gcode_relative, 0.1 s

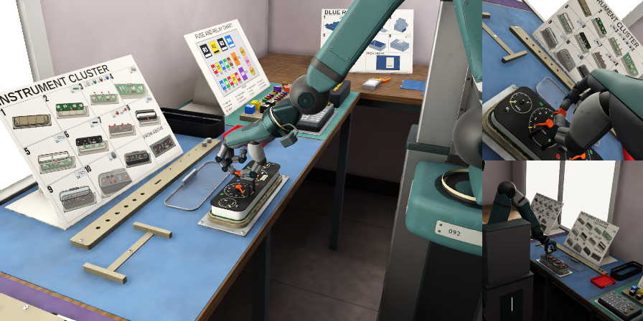R 115 -451 80, 1 -14 -99, 9 -99 14, 2, tips 18 34 106, 19 58 108, 7 45 63. Base. Camera 864 -96 514, -82 -38 -43, -42 91 -1

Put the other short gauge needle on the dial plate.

G91 G1 X4.6 Y-0.4 Z5.8 A0.0 B0.0 C0.5 S0.0
